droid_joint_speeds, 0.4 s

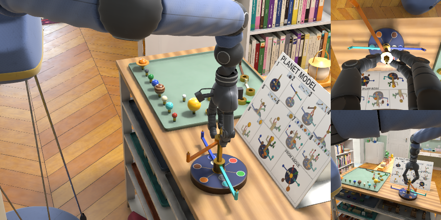R joints 110 58 -127 112 -69 3 49, 658 -429 147, -3 0 -100, -3 100 0, 21, tips 0 -22 176, 15 22 177, -15 21 177. Torso joints 772. Base. Camera 273 -1669 1047, 15 83 -53, 98 -18 -1

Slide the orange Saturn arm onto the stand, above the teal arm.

[-0.29, -0.01, 0.08, -0.09, 0.12, -0.16, -0.06, 0.96, 0.000, 0.000, 0.000, 0.000, 0.000, 0.000, 0.000, 0.000, 0.000, 0.008, 0.000, 0.000, 0.000]
